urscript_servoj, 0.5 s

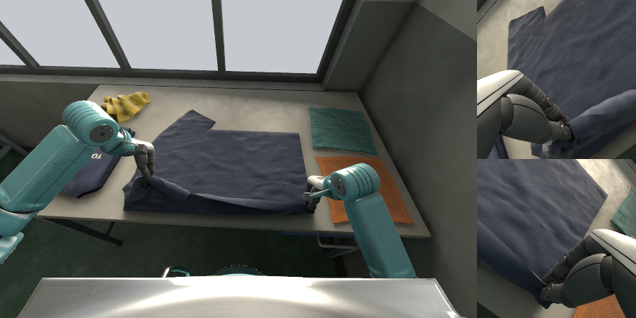R joints 1 17 -11 124 10 -98 21, 351 -228 821, -31 2 -95, 95 -5 -31, 0, tips 15 37 126, 22 52 126, 5 52 126. L joints 32 45 -29 118 47 -101 38, 401 265 913, -41 2 -91, -91 5 41, 0, tips 15 -41 126, 22 -52 126, 5 -51 126. Torso joints 338. Base. Head 0 55. Camera 130 0 1383, 57 0 -82, 0 -100 0
servoj([0.0214, 0.2982, -0.1844, 2.1664, 0.1830, -1.7049, 0.3674]) # right
rq_move(255) # right
set_thumb([0.015, 0.037, 0.126]) # right
set_index([0.022, 0.052, 0.126]) # right
set_middle([0.005, 0.052, 0.126]) # right
servoj([0.5501, 0.7859, -0.5011, 2.0621, 0.8243, -1.7678, 0.6591]) # left
rq_move(255) # left
set_thumb([0.015, -0.041, 0.126]) # left
set_index([0.022, -0.052, 0.126]) # left
set_middle([0.005, -0.051, 0.126]) # left
set_torso([0.338])
set_base([0.000, 0.000, 0.0000])
set_head([0.0014, 0.9586])

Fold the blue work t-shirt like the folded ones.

servoj([0.1047, 0.2843, -0.1939, 2.0575, 0.2012, -1.7182, 0.3517]) # right
set_thumb([0.019, 0.072, 0.110]) # right
set_index([0.018, 0.029, 0.115]) # right
set_middle([0.005, 0.041, 0.120]) # right
servoj([0.6774, 0.6655, -0.5778, 1.7680, 0.7538, -1.6759, 0.5320]) # left
set_thumb([0.019, -0.075, 0.110]) # left
set_index([0.019, -0.029, 0.115]) # left
set_middle([0.005, -0.040, 0.120]) # left
set_head([0.0032, 0.9568])
